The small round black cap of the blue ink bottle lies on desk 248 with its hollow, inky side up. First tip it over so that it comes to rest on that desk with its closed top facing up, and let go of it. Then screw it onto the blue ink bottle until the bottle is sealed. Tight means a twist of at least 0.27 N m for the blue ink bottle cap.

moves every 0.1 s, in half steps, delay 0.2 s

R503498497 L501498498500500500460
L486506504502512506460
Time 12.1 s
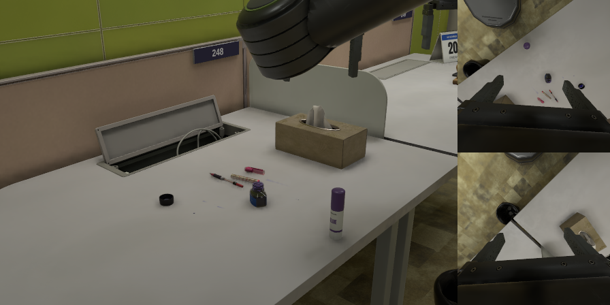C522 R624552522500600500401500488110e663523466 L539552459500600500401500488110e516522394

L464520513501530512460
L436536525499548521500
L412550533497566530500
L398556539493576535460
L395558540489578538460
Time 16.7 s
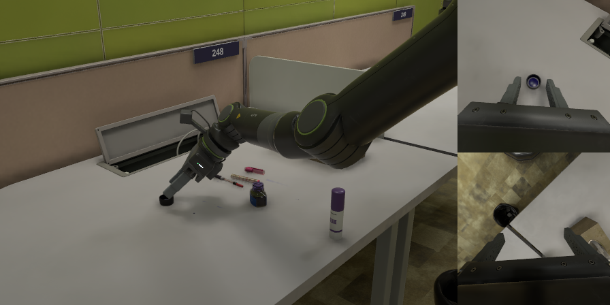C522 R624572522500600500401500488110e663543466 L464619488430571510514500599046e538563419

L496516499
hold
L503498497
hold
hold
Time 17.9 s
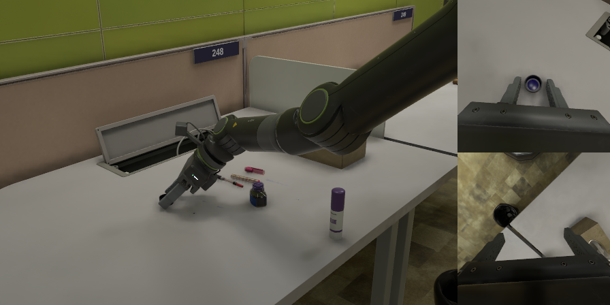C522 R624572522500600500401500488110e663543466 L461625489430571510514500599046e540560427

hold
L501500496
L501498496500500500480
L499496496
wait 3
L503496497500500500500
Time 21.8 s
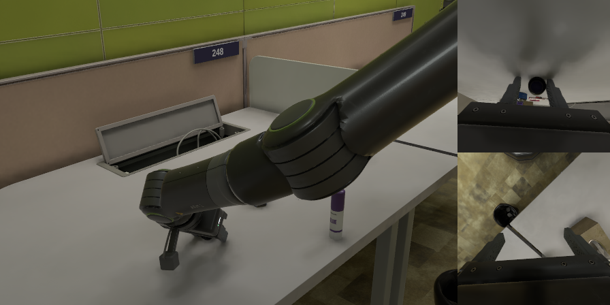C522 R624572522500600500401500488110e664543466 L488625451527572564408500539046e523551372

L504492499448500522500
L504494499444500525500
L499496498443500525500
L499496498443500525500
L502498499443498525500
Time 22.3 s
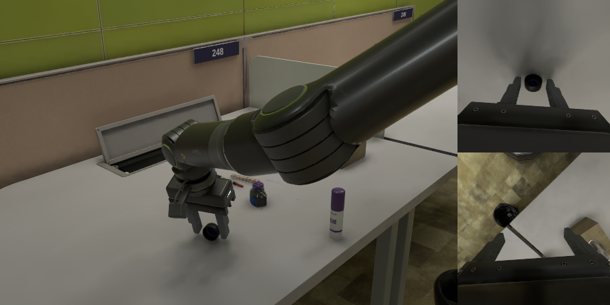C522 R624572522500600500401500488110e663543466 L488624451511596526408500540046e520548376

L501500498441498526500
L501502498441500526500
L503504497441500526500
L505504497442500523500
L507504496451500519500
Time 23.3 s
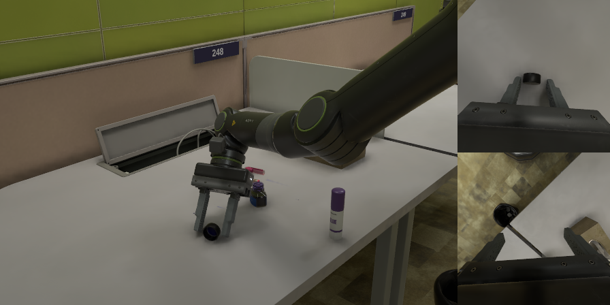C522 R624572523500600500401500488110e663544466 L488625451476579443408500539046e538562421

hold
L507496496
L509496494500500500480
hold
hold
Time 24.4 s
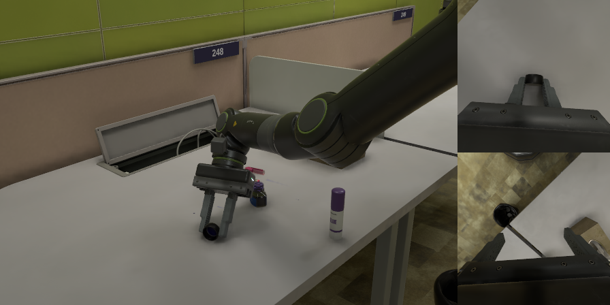C522 R624572522500600500401500488110e663543466 L489625451476579443408500539031e538562420

L499490498551474505500
L500488500564468508500
L500490500570466509500
L500492500572466506500
L502492501572464506500
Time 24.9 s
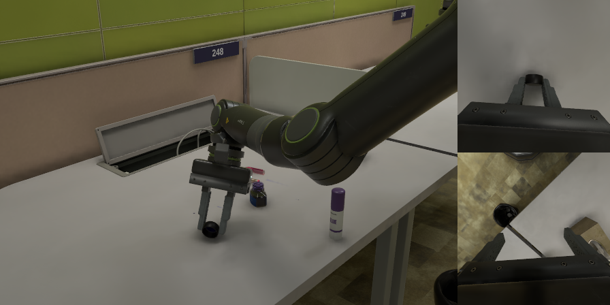C522 R624572522500600500401500488110e663544466 L488623451479593471403484519030e530561401

L502494501572464508500
L501498502572466508500
L498500501572466508500
L498502499570464509500
L499502496568466509500
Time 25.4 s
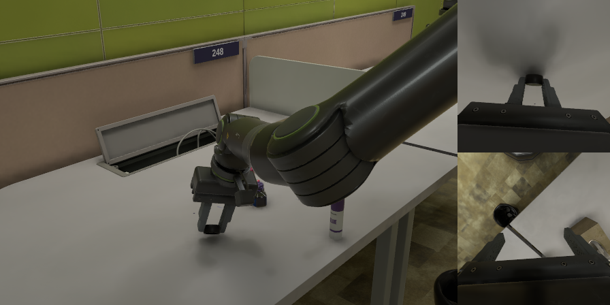C522 R624572522500600500401500488110e663543466 L488622452472592527406479473030e524552369

L501504498558472508500
L503504497545480505500
L503506497523488502500
L501506498509496502510
hold
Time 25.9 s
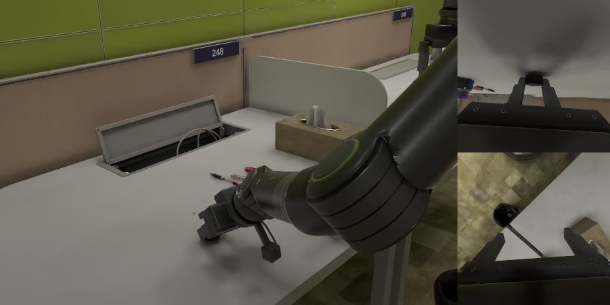C522 R624572522500600500401500488110e663543466 L487624452454564562419498441030e533557354

hold
hold
hold
hold
L501496498499498498516
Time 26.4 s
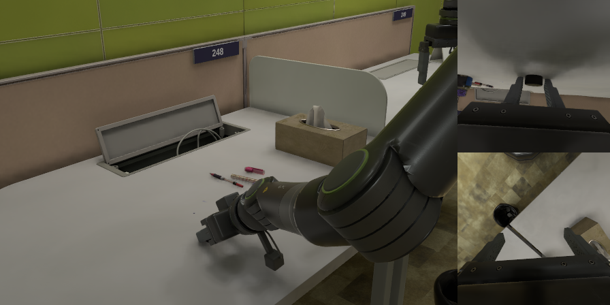C522 R624572522500600500401500488110e663543466 L487625452453561563420500440040e535559354

R503498497 L503492497496492486500
L503488497492484471500
L503486497489472457500
L505484495486462448500
L505482495482458447500
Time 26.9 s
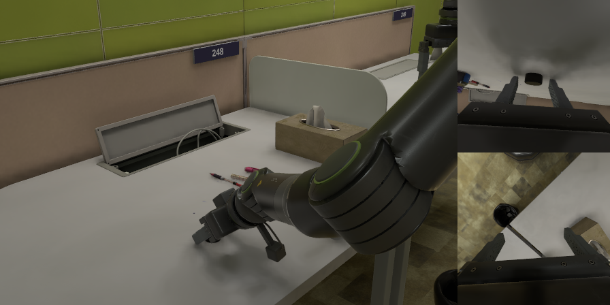C522 R624572522500600500401500488110e663543466 L487624451456568559424507435056e532556355

L507482496481456449500
L507484496477452452500
L505486495476450455500
L503486497473448460500
L503488497470450464500
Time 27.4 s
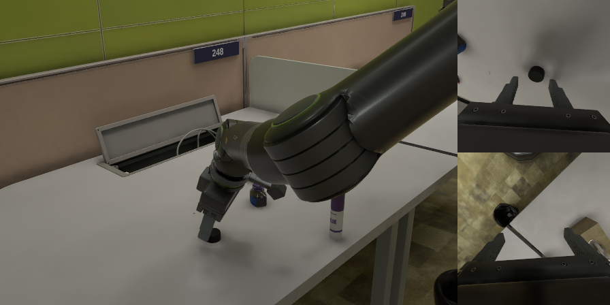C522 R624572522500600500401500488110e663543466 L488620451476592531465521409056e522547366

L505492497474458472500
L505494497478468481500
L505496497487482491500
hold
hold
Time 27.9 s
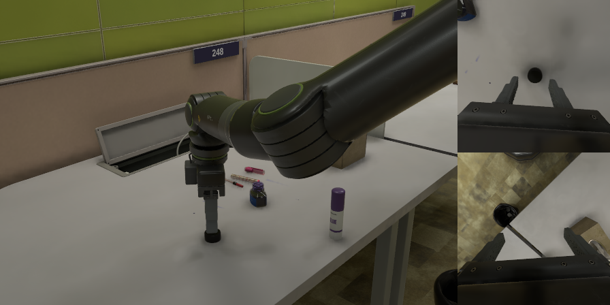C522 R624572523500600500401500488110e663543466 L488618450499600502510502400056e520549384

hold
L501498498
hold
L501498498
L501498496
hold
L501498498
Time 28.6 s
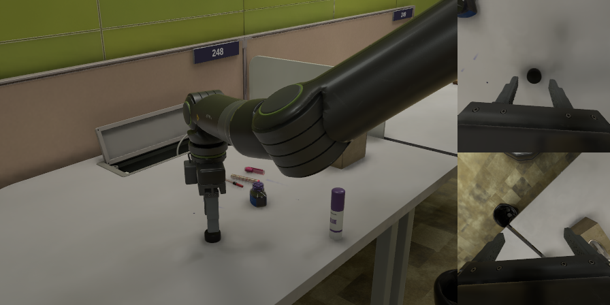C522 R624572522500600500401500488110e663543466 L489618450500600500512500401056e520550385

hold
hold
L504510499500478500488
L504522499500458500500
L502528499500450500500
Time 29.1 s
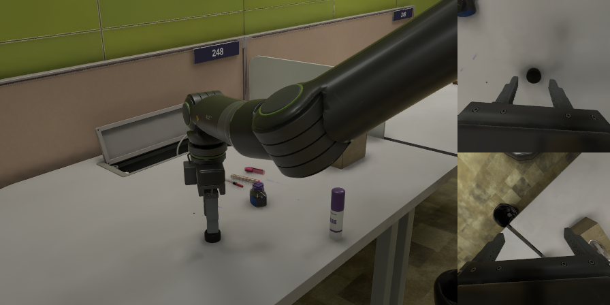C522 R624572522500600500401500488110e663543466 L488618450500600500514500401056e520550385

L502526499500452500500
L504520499501472502500
L503512497501490502479
L503504497
hold
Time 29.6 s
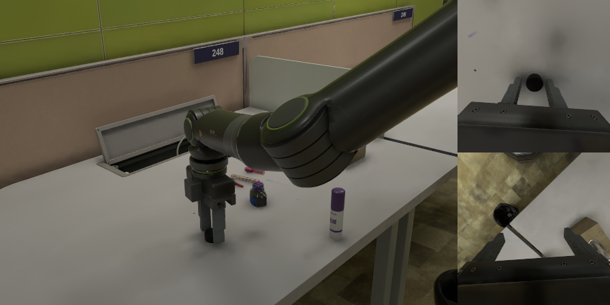C522 R624572522500600500401500488110e663543466 L489626450500600500548500413037e523554387

hold
L501498498
L501488498500502500490
L504474499502498499500
L510460508503486495500
L518450520506470490500
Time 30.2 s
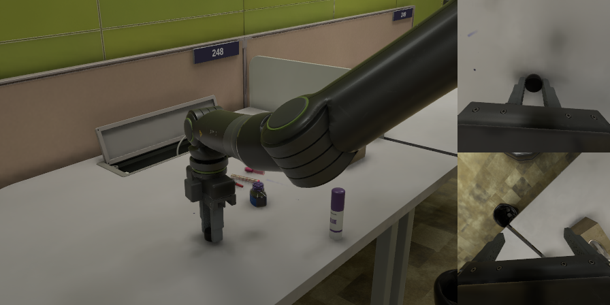C522 R624572522500600500401500488110e663543466 L489625450500600500549500413030e523554387

L531440539507456488500
L543434555508444483500
L553440569507438480500
L556452574504436476500
L560470579503432472500
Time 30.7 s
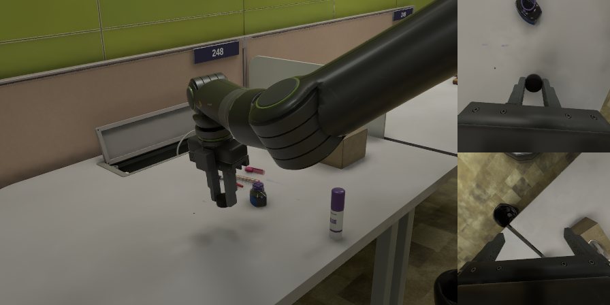C522 R624572522500600500401500488110e663543466 L496610461510599508578497437030e520548388

L559484576501430471500
L548498558500440475500
L530504538499456482500
L515504517499476490500
hold
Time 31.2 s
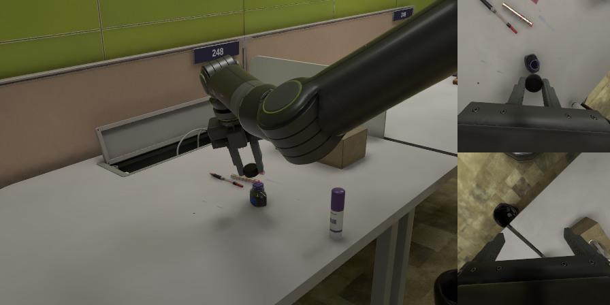C522 R624572523500600500401500488110e663543466 L510605480525595519597476491030e523552400

hold
L503496495500500500500
hold
L502500499
L503510505
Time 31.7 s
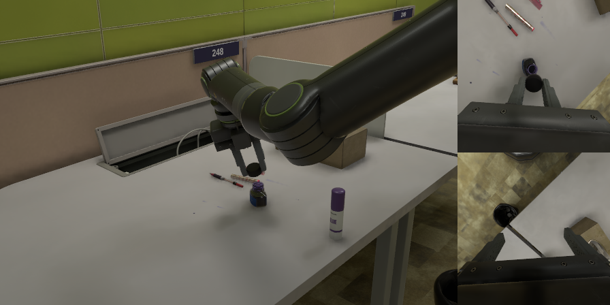C522 R624572522500600500401500488110e663543466 L511606481527594520596473497030e524553401

L507520511
L507526513
L507526513
L506520509
L505514503
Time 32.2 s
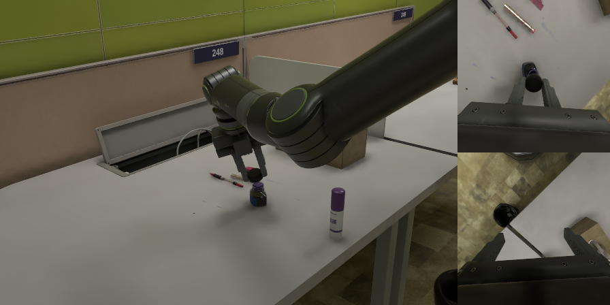C522 R624572522500600500401500488110e663543466 L512611484527594520596473497030e526555405

L504508499
L506502498
L506500500
L509500502499500502500
L507500502493500512500
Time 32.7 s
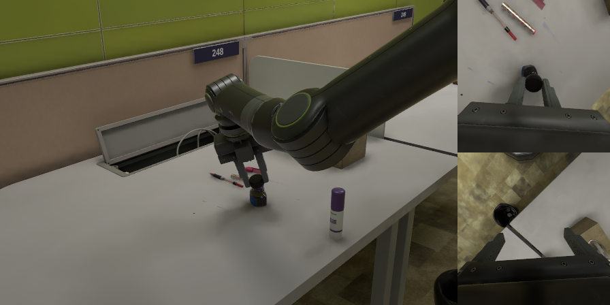C522 R624572522500600500401500488110e663543466 L512614485527594520596473497030e528557407

L504500501485500521500
L504502499481500523500
L504504499482500525500
L504506499482500525500
L501510498483500523500
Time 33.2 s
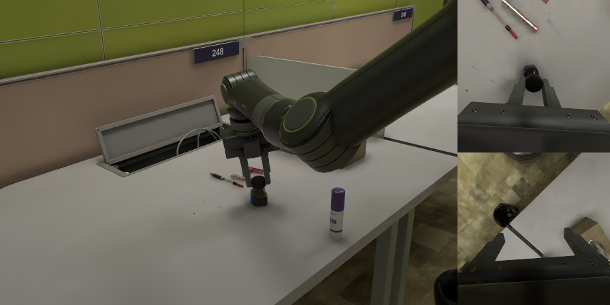C522 R624572522500600500401500488110e663543466 L513616486513599510599487499030e531560411

L501506498491500513500
hold
hold
hold
hold
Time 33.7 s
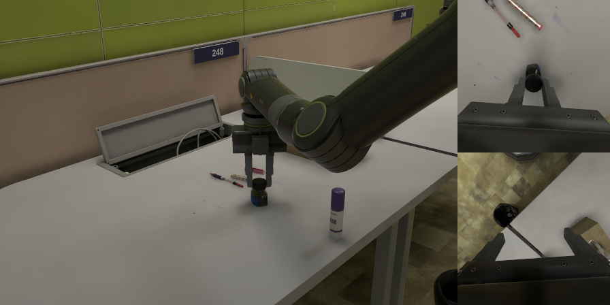C522 R624572522500600500401500488110e663543466 L513617486500600500600500500030e536563416

L503508495500522500500
L503510495500548500500
L503512495500574500500
L501512496500594500500
L501512496500602500500
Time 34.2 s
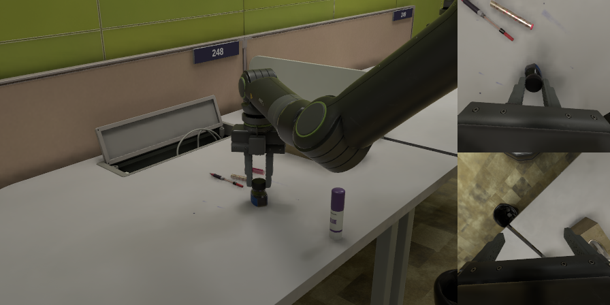C522 R624572522500600500401500488110e663543466 L513617486500600500597500476030e537563416

L501512496500606500500
L503512495500606500500
L503512495500606500500
L503512495499606498500
L503512495499606498500
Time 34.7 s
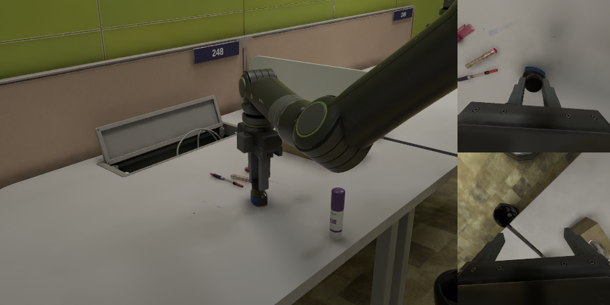C522 R624572522500600500401500488110e663543466 L513617486499600500535500407030e537563416

L503512495500606500500
L503512495500606500500
L503512495499606498500
L503512495499606498500
L503512495500606500500
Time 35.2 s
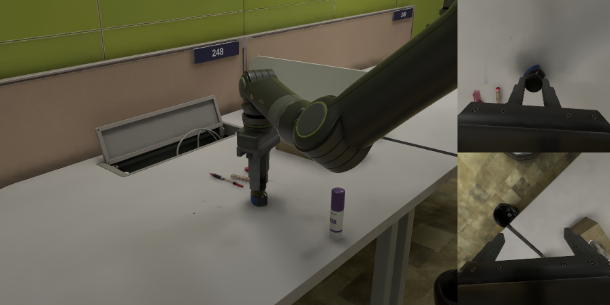C522 R624572522500600500401500488110e663543466 L513617486499600500441500419030e537563416

L503512495500606500500
L503512495500606500500
L503512495500606500500
L503512495498606501500
L501512496498606501500
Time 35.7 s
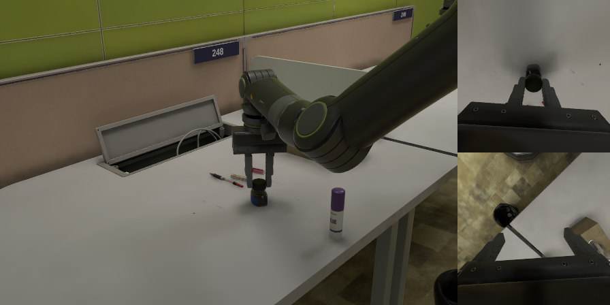C522 R624572522500600500401500488110e663543466 L513617486499600501400499505030e537563416

L500512494500606500500
L502512493500606500500
L502512493498604501500
L503512495498606501500
L503512495500606500500
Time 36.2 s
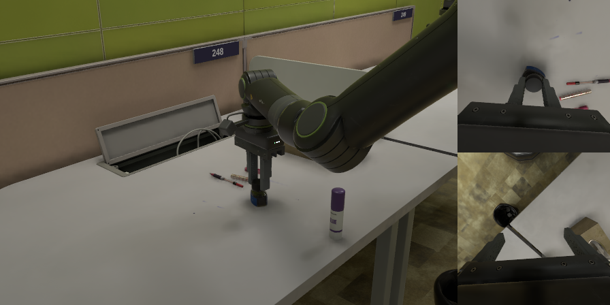C522 R624572522500600500401500488110e663543466 L513617486499600500450499587030e537563416

L503512495500606500500
L500512494500606500500
L500512494500606500500
L503512495500606500500
L503512495500598500500
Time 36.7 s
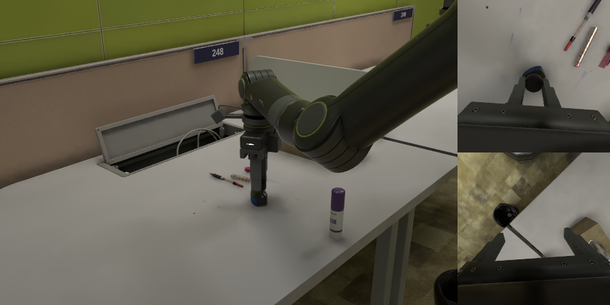C522 R624572522500600500401500488110e663543466 L513617486500600500545500589030e537563416

L503510495500562500500
hold
hold
hold
L503504495
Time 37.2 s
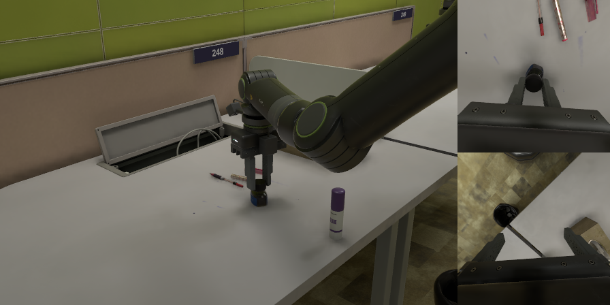C522 R624572522500600500401500488110e663543466 L513617486500600500586500551030e537563416

L503498495500500500510
hold
hold
hold
L501496498500494500500
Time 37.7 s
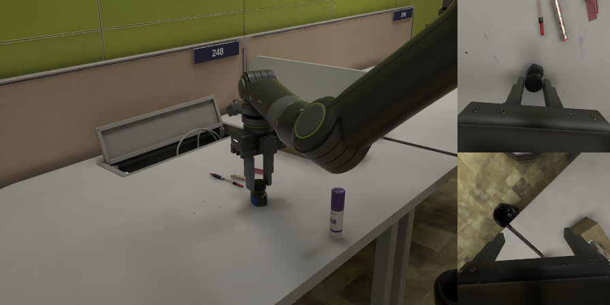C522 R624572523500600500401500488110e663543466 L513617486500600500586500551040e537563416

L501496498500454500500
L501496498500414500500
L501498498500396500500
L501498498500392500500
L503498497501390502500
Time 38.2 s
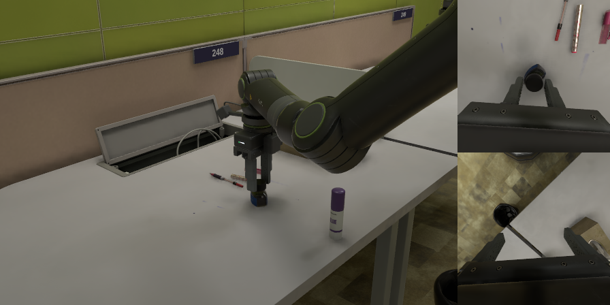C522 R624572522500600500401500488110e663543466 L513617486500600500557500582040e537563416

L503496497501390502500
L503498497502392499500
L501498498502392499500
L501498498500390500500
L502496499500390500500
